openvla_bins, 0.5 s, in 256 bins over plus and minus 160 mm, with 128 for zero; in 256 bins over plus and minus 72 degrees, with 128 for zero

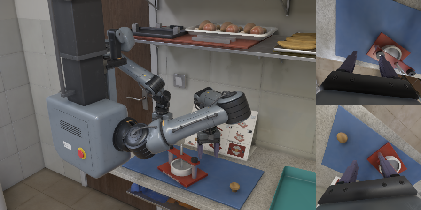R 228 227 1502, 3 93 38, -99 9 -13, 64. L 25 151 1677, 3 93 38, 87 16 -47, 65. Base. Camera 951, -3 -93 -38

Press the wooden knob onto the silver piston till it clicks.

202 178 108 128 135 131 173 74 110 166 127 96 115 255 128 128 128
